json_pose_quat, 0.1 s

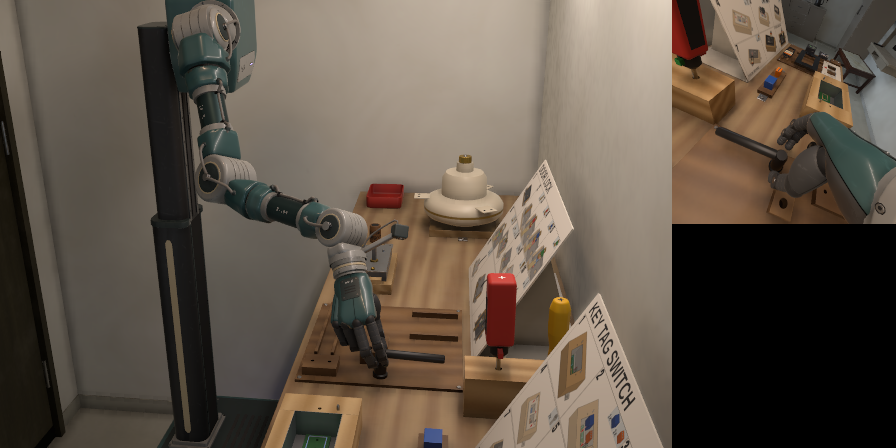R 496 -641 46, 32 1 -95, 1 -100 0, 40, tips 15 19 125, 24 74 125, 6 74 125, -10 40 66, -21 39 60. Base. Camera 606 -1760 693, -15 93 -35, 99 15 -2
{"arm": {"position": [0.496, -0.641, 0.046], "rotation": [0.003, -0.986, -0.003, -0.165], "gripper": 0.040, "thumb": [0.015, 0.019, 0.125], "index": [0.024, 0.074, 0.125], "middle": [0.006, 0.074, 0.125], "ring": [-0.010, 0.040, 0.066], "little": [-0.021, 0.039, 0.060]}, "base": [0.000, 0.000, 0.000]}

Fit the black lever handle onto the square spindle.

{"arm": {"position": [0.495, -0.641, 0.042], "rotation": [0.003, -0.986, -0.002, -0.165], "index": [0.024, 0.075, 0.126], "middle": [0.006, 0.074, 0.126]}}
